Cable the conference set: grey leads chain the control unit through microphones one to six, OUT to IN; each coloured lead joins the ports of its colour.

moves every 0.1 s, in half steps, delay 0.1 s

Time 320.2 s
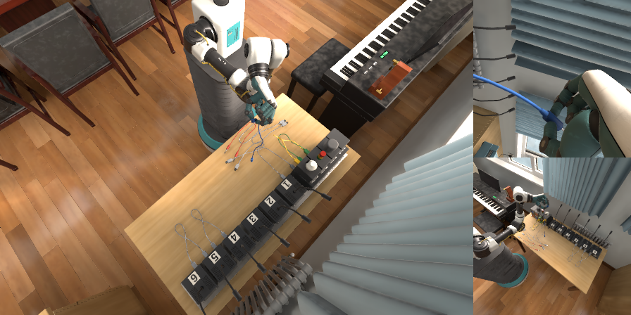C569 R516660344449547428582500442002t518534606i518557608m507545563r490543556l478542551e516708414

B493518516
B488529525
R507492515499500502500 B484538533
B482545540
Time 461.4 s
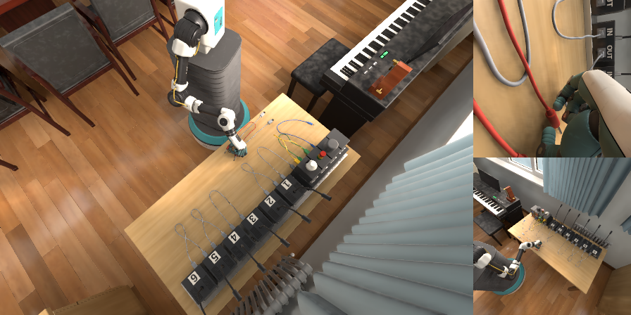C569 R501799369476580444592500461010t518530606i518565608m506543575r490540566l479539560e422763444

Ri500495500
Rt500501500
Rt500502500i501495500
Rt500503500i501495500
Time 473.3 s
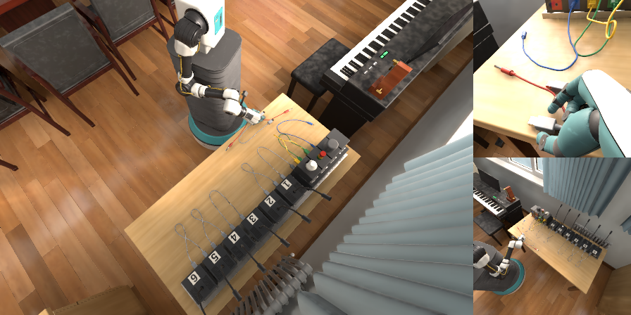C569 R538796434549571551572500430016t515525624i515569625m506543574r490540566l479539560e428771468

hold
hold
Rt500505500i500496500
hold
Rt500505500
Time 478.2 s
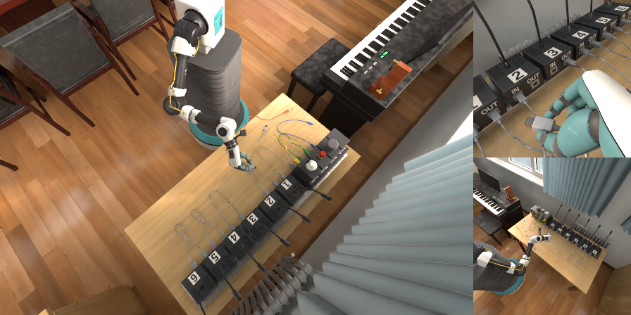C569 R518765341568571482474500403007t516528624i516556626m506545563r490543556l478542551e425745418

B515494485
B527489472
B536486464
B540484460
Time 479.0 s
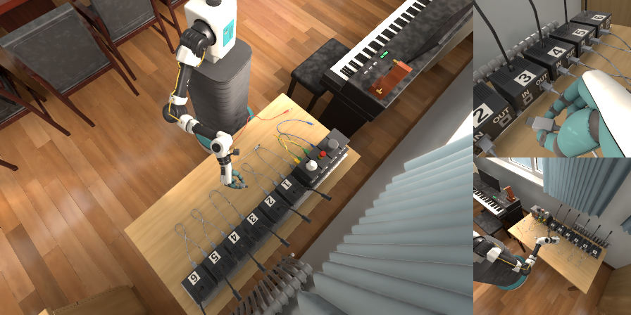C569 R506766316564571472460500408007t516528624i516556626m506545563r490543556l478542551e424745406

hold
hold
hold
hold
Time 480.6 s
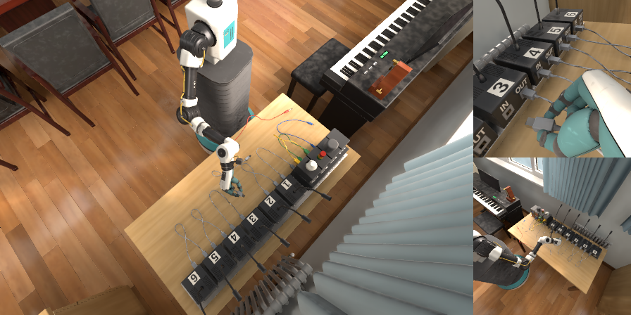C569 R505777309554572456437499422007t515528624i517556626m506545563r490543556l478542551e447757412

R530546457500524503500t501516496i502486495
R540532455499514504500t503518494i503483493
R537514464499508504500t503521494i503481492
R526504478t503523492i504478490
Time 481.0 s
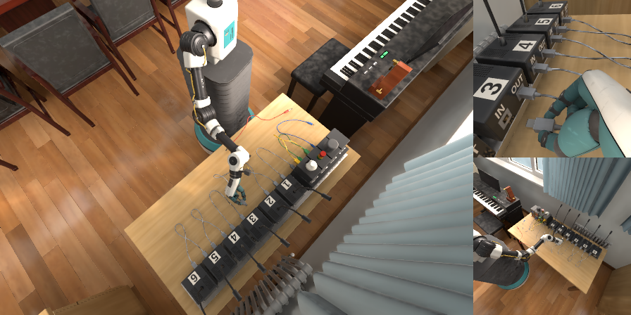C569 R511786300546573449427498432007t514529624i516556626m506545563r490543556l478542551e466755409

R510496490t503520494i504480492
R501494499t502512497i502488496
hold
hold
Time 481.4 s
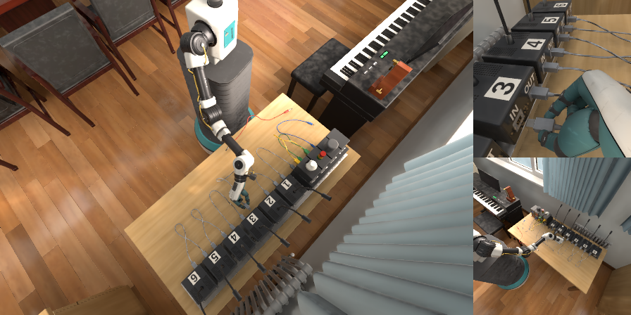C569 R513787297544573448426497433007t514529624i516556626m506545563r490543556l478542551e469754409

hold
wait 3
R499494504
hold
hold
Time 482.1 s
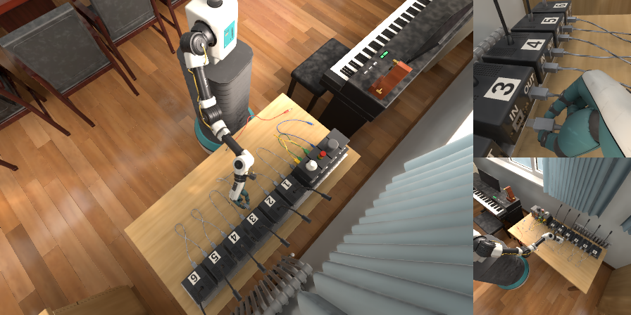C569 R513786298544573448426497433007t514529624i516556626m506545563r490543556l478542551e468754409

hold
R503496500500502497500
R506498497500506494500
R509498494500510494500
R510498493500510494500
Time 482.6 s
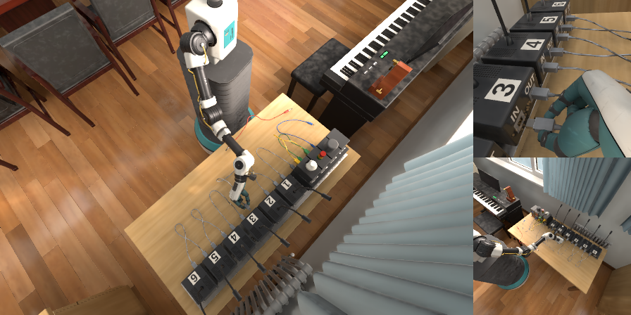C569 R514787297544572447424499435007t514529624i516556626m506545563r490543556l478542551e470753408

R510496493500506494500
R507496496
R507496496
R506496497
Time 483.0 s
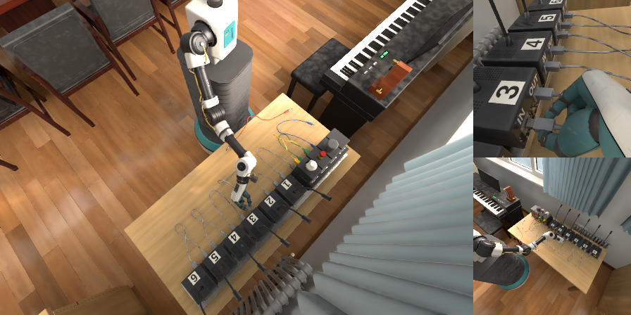C569 R515787295545571446422501437007t514529624i516556626m506545563r490543556l478542551e474751407

Rt503512497
R503496500
Rt504515496i503485494
Rt504518495i503483493
R501494501t504520494i503480492
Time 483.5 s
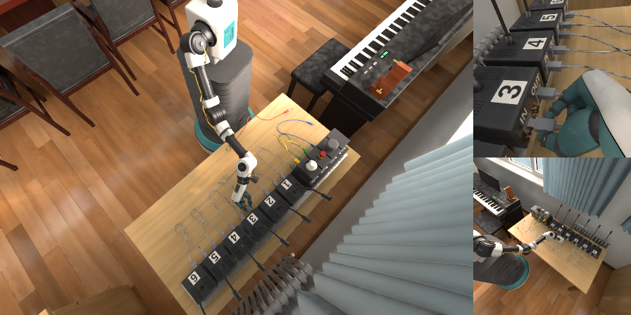C569 R516787295545571446422501437007t514529624i516556626m506545563r490543556l478542551e474751407

Rt505524491i504477489
R501494501501506499500t505527490i505474487
R504494501503512497500
R507492502501514496500
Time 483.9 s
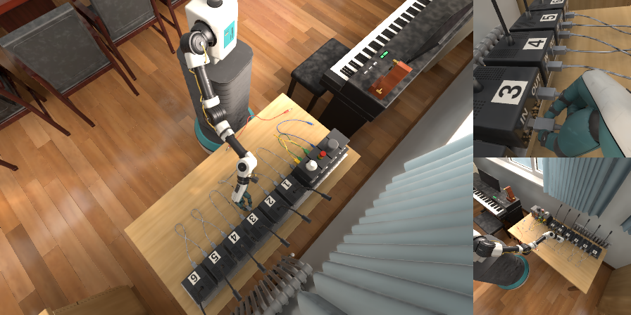C569 R516787295544571445421502439006t514529624i516556626m506545563r490543556l478542551e476750406

R507494499503512494500
R510494496503512494500
R511494494506514494500
R514492492504514493500
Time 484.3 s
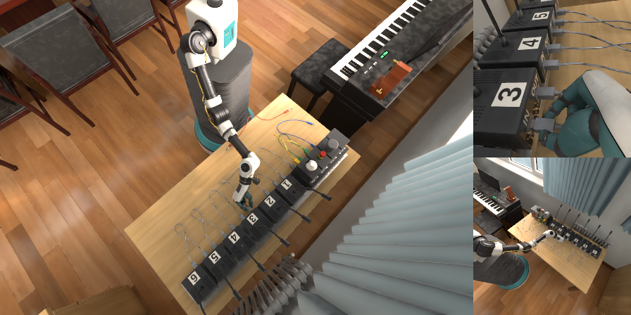C569 R517787294541571443416505446006t513530624i517556626m506545563r490543556l478542551e480747405

R516492490504514493500t508526490
R516494490503514494500
R517494492503514494500
R516494493503512494500
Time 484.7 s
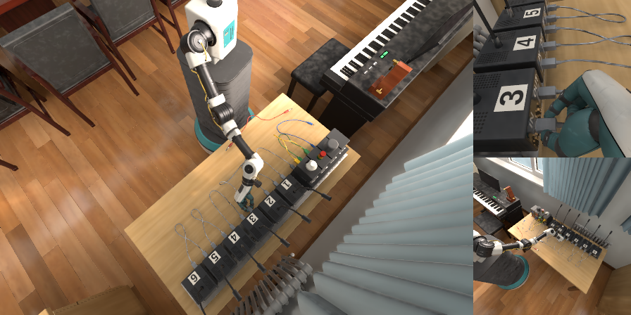C569 R518786293538572442412510454005t511531623i516557626m506545563r490543556l478542551e486741403

R514494495502510493500t512525491
R514494495
Rt508524492i505471486
hold
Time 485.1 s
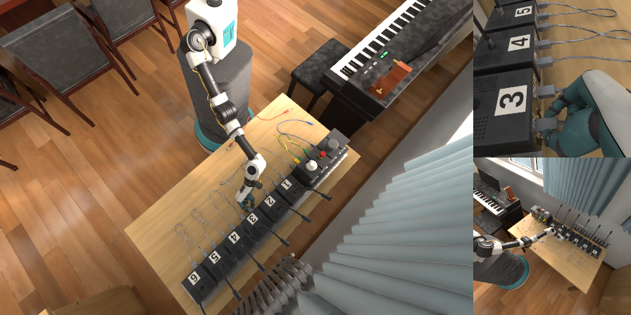C569 R518786293537572441409513460004t509532623i516557626m506545563r490543556l478542551e488739402

hold
hold
R508496500t506514496i503482493
R503496503500500500500t501502499i500497499
R501496504t500498500i500501500
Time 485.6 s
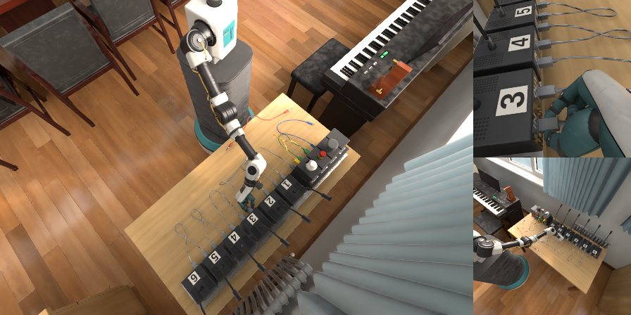C569 R519786293537572441409513460004t508533622i516558626m506545563r490543556l478542551e488739402

R499494504t500496500i499503499
R494484511t502492501i500509499m500500502r500499501l500499501
R486468520t504491502i499511499r500500503
R474454531499496501500t505496501i499508499m500499507r500499504l501498505
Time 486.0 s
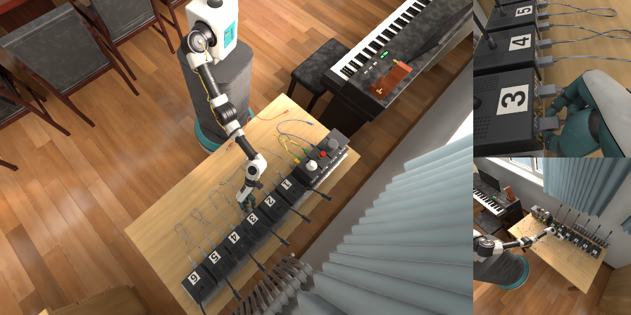C569 R519785293537572441409513460014t509527623i516566626m507545564r490543557l478541551e485743403

R466448539499494501500t505500501i500502500m500500506r500497505l501499503
R461448546500490500500i500498500m500500506r500498506l501499505
R468460553500474500500m500500505l500499504
R477474559499454501500t501500500m500499504r500500502l500499504
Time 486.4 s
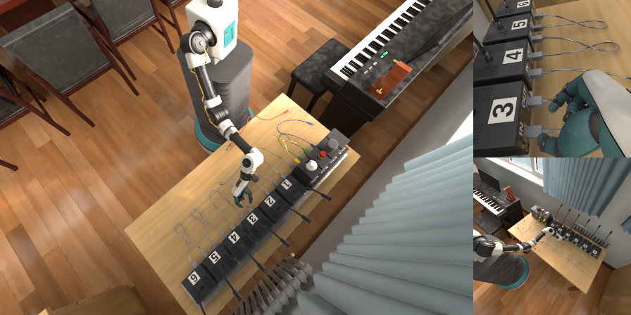C569 R512776301539572442411513456017t514525624i515570625m507544571r490540563l479540557e471752408

R485490562497440503500m500500502r500500502
R491494556496436504500
R495498555497434503500
R495498552496434501500
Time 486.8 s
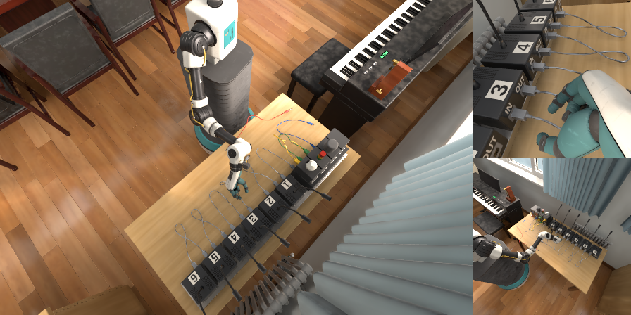C569 R510775312556572459434510426017t515525624i515569625m507544574r490540566l478539560e447757411

R496498554497436500500
R495496552497436500500
R498496552497436500500
R497496551496436499500
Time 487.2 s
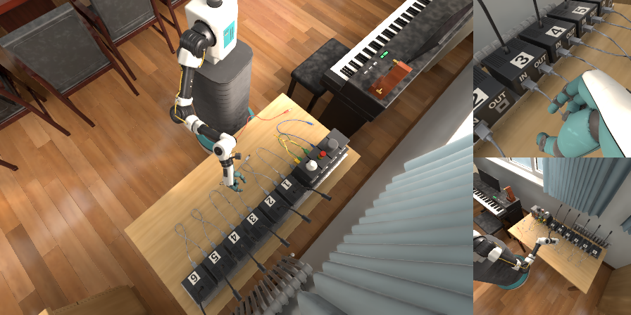C569 R510775323568572485470508405017t515525624i515569625m507544574r490540566l478539560e423748409

R498496552496436499500
R498496549496436499500
R498498547496440499500
R499500542496444499500
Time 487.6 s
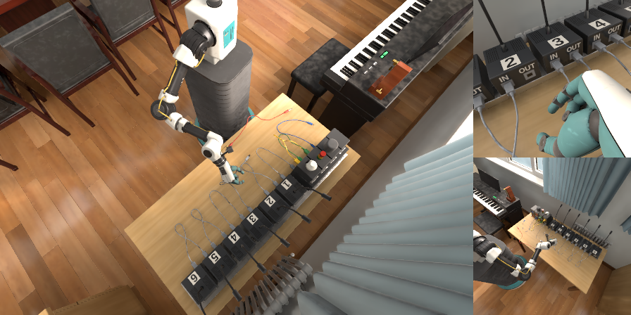C569 R509776334569572512511505401017t515525624i515569625m507544574r490540566l478539560e410732404

R499502540499448499500
R500504537499454499500
R498506535499456499500
R500510537497454500500
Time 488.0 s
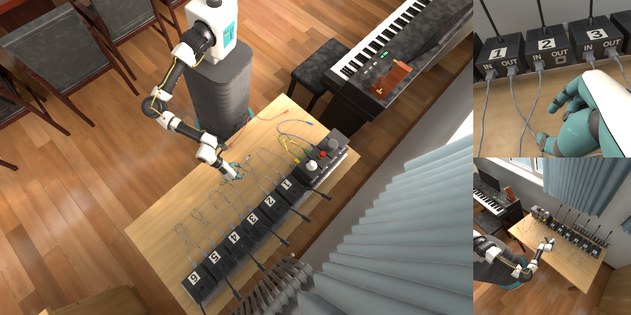C569 R509777342562571533543504410017t515525624i515569625m507544574r490540566l478539560e408721399

R502512542497450497500
R505514545497448497500
R505516542499452496500
R504516533499462499500
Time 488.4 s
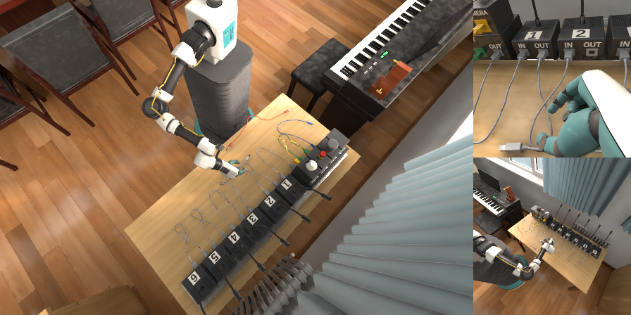C569 R508780350550571549569502428017t515525624i515569625m507544574r490540566l478539560e412725398

R503518523499476499500
R501516513499488499500
hold
hold
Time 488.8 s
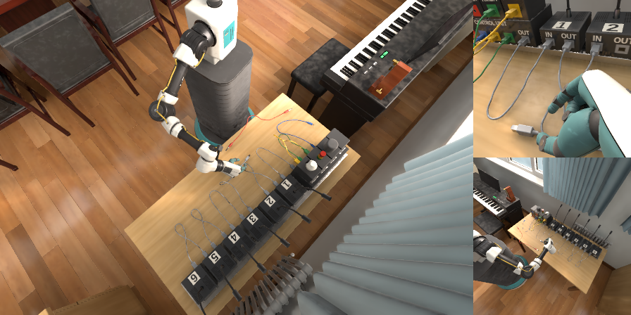C569 R508784353543571556579500439017t515525624i515569625m507544574r490540566l478539560e416730399

hold
R510500507504498507500t500502500i500498500
R520504512510496513500t501506499i501494499r500500499
R534510517517496523500t500502500i500498500r500499500
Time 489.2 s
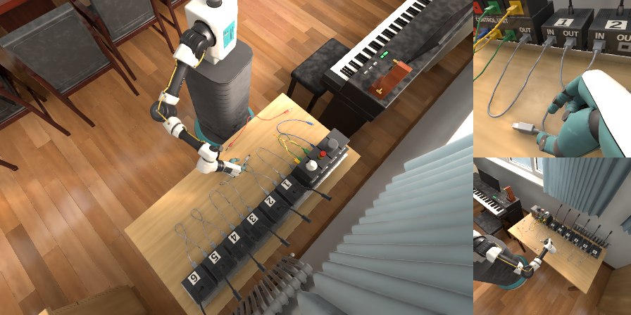C569 R510785354540571558580505440014t515527624i515567625m507544574r490540566l478539560e418733399

R542516520521496527500t501508498i501492498m500500499r500500499l501500499
R548520523522494531500t500498500i500502500m500500501r500500501l501500500
R544524522519494529500t500498501
R529526516512496519500i499504501
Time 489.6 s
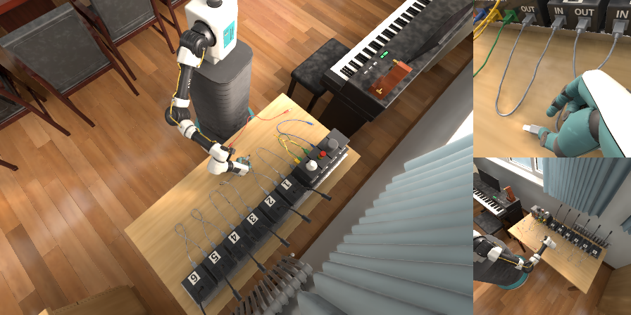C569 R517789358525568569579527445011t515528624i516566625m507544574r490540566l479539559e435745401

R511530509506498509500
R499524504
R497514503
R499504501
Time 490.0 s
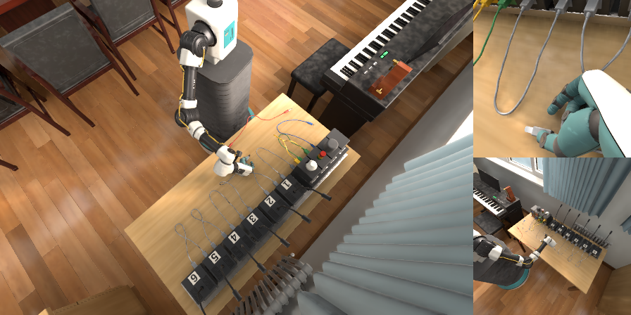C569 R518794359522567571578532446013t515527624i515567625m507544575r490540566l479539560e440748402

hold
R500498503t499500500
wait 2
R493498507
R489498511t498500499
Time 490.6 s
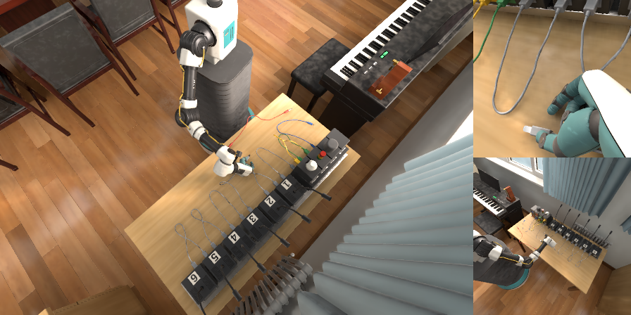C569 R518794359522567571578532446014t516527625i515567625m507544575r490540566l479539560e440748402

R486500514
R487502513
R489502511t498501500
R491504508
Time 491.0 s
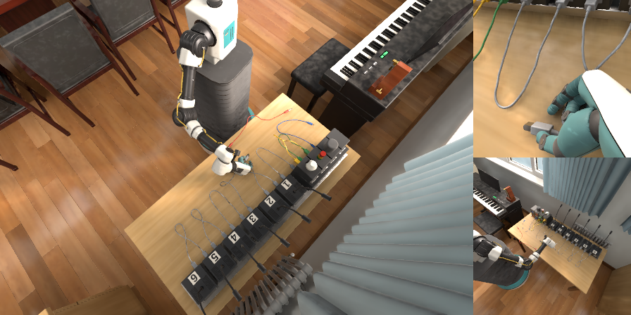C569 R516795361522567571578532446015t515526624i515567625m507544575r490540566l479539560e436747403

R494502506
R496502504t499501500
Rt500500501i499501501
Rt501500501
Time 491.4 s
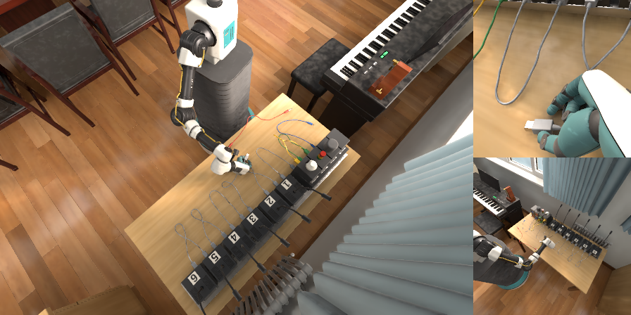C569 R515795362522567571578531446013t514527624i516566625m507544575r490540566l479539560e435747403

Rt501500500
Ri499502500
Rt501507499i500495500
R496502507t501506500
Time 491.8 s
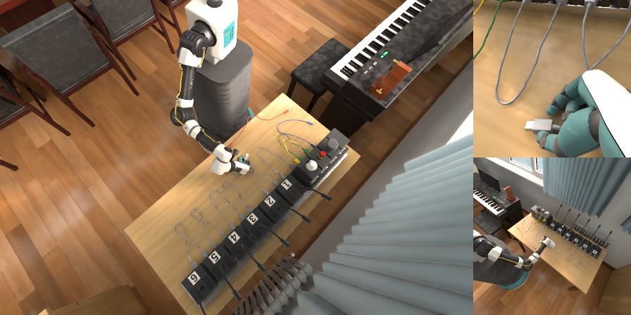C569 R515795362522567571578531446013t515527624i516565625m507544575r490540566l479539560e435747403

R494500508t500505500
R491498508t500501500
R493498507t501511497i502488497m500500498r500500498l500501499
R494498506t502521493i503479492m500500497r500500497l500500497
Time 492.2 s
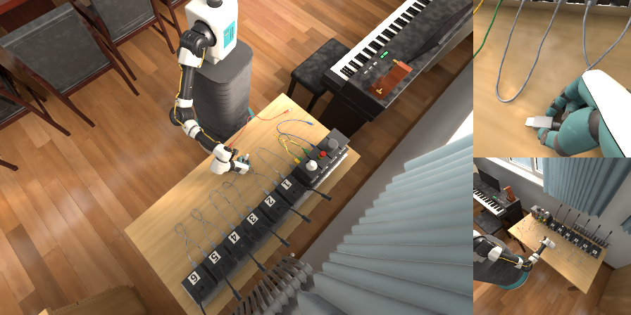C569 R514795362522567571578531446007t515531625i516561626m507544575r490540566l479539560e433747403

R499494504t502523492i503478491m500500497r500500497
R500478503t501515495i502486495m500500497r500500497l501500497
R501462499499506501500t501512496i502488496m500500497r500500497
R503448483499526501500m500500497r500500497l501501498
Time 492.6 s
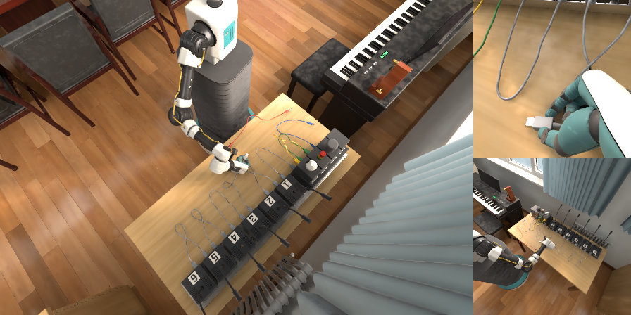C569 R513793363522567571578531446005t515532624i516560625m507544571r490540562l479539556e431745403

R506448469499548499500m500500497r500500497l500500498
R506460458496562496500m500500497l500500498
R508474456492566494500m500500497r500501497l500500498
R509484458490566493500t501515496i502486495m500500497l500501498
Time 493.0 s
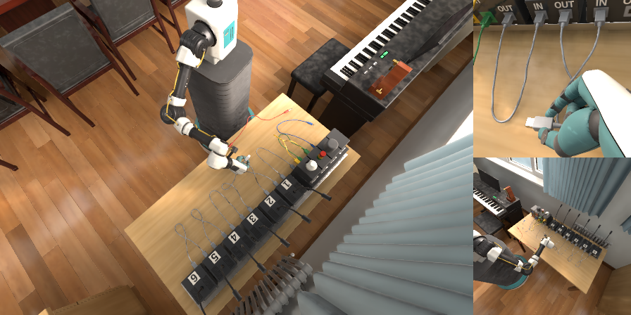C569 R515785356543568559558530424005t515532624i516559625m507544567r490540559l479539553e421739403

R513486459489566494500t502518495i503483494m500500497
R513488459489566494500t502520493i503481492r499501499l500501499
R516488459487566496500t503523492i504478491m500501498l500501499
R515490458487568498500t503525491i505476490r500501499
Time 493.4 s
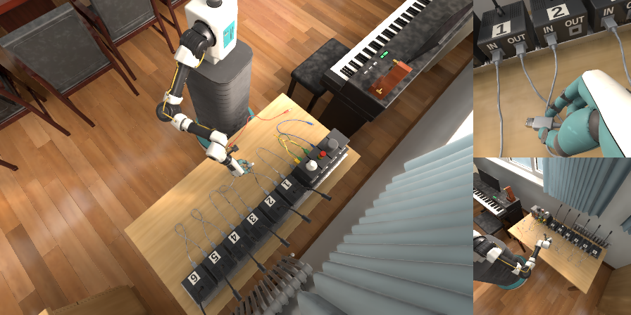C569 R518783346565570531522522405005t515532624i516559625m507544564r490541557l478541552e420746410

R515490458486568500500t503526490i505475489r500502499
R512492455487568501500
R508496451489568503500
R502498445489570506500
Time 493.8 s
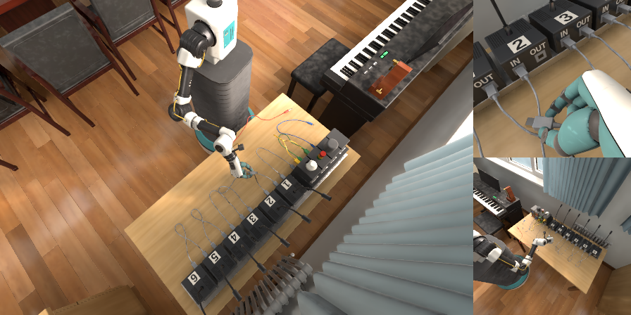C569 R521782336571570495480513403005t515533624i516559625m507545563r490543556l478541551e436760419

R498502438489570506500
R495508429487568507500
R500516425490562507500
R518520430493542507500
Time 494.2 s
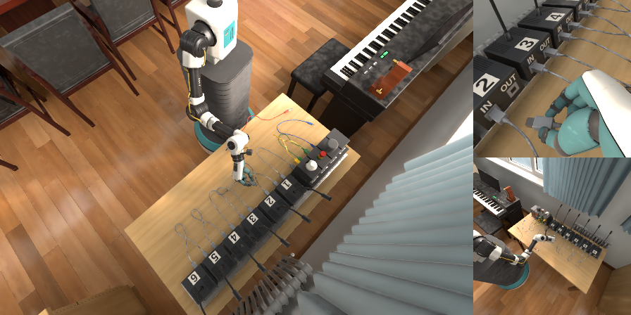C569 R520782322559571460440505420005t515533624i516559625m507545563r490543556l478541551e457763421

R535522441496524507500
R536516459497508506500
R527508476497504503500
R513498490
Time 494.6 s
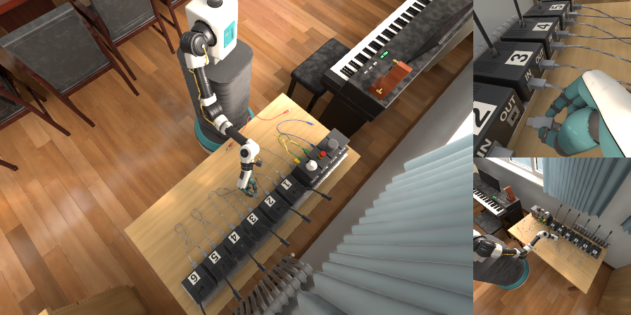C569 R525787311550571450429500430005t515533624i516559625m507545563r490543556l478541551e471759417

Rt502518494i503482493l500501500
R500496503t501511496i502488496
hold
hold
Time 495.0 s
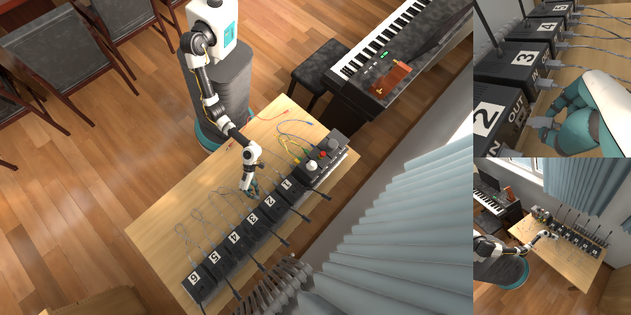C569 R526787310549571449429500430006t515532624i516559625m507545563r490543556l478542551e472759417

Rt501513497
hold
R499494501500508500500
R499494501500516497500
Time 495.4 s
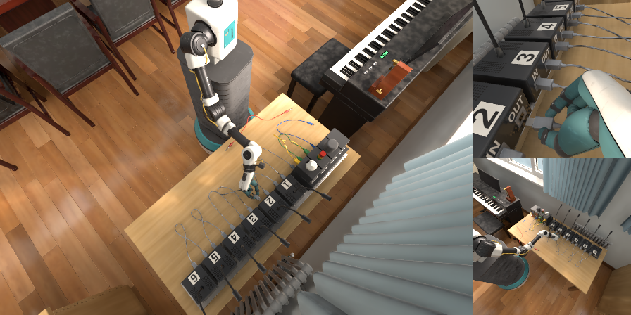C569 R526787310549571449428500430006t515532625i516559625m507545563r490543556l478542551e473758416

R501494501501518496500
R500494503501516496500
hold
R499494501
